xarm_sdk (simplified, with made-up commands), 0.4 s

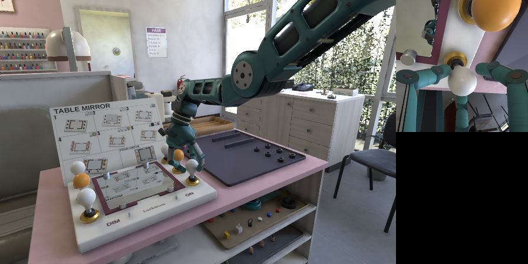R 607 34 93, -4 -26 -96, -18 -95 26, 45, tips 0 -28 151, 28 16 152, -27 16 153. Base. Camera 10 359 427, 82 -48 -30, -51 -86 -2
arm.set_servo_cartesian([607.3, 34.3, 93.3, 164.8, -0.4, -10.6])
arm.set_gripper_position(259)
arm.move_thumb(0.0, -28.4, 151.3)
arm.move_index(28.1, 16.2, 151.5)
arm.move_middle(-27.5, 15.9, 152.7)
base.move(0.0, 0.0, 0.0)

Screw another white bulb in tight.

arm.set_servo_cartesian([605.4, 34.1, 93.8, 164.9, 0.0, 43.0])
arm.set_gripper_position(306)
arm.move_thumb(0.0, -34.5, 152.8)
arm.move_index(30.1, 17.2, 152.5)
arm.move_middle(-31.0, 17.6, 152.1)
base.move(0.1, 0.0, 0.0)
